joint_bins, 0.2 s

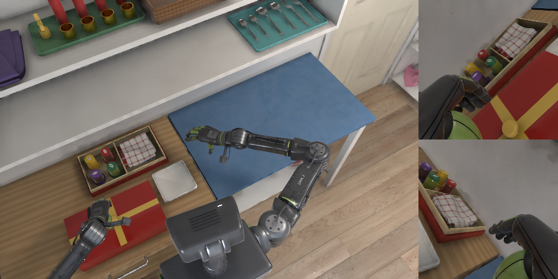R joints 91 67 -101 109 72 -19 16, 541 -206 944, 34 25 -90, 72 55 43, 96, tips 15 -12 123, 21 106 124, 4 106 125, -13 107 122, -28 104 102. L joints 121 76 -117 137 63 -59 57, 413 239 977, 11 -2 -99, -97 22 -11, 70, tips 15 -4 124, 21 -89 125, 4 -89 126, -12 -90 122, -28 -91 108. Torso joints 372. Base. Camera -190 92 2206, 49 -23 -84, -48 -88 -4

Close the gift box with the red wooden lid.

128 128 128 127 130 128 126 255 128 128 128 128 128 128 128 128 128 128 128 128 128 128 128 128 129 128 128 128 128 127 186 128 128 128 128 128 128 128 128 128 128 128 128 128 128 128 128 128 128 128
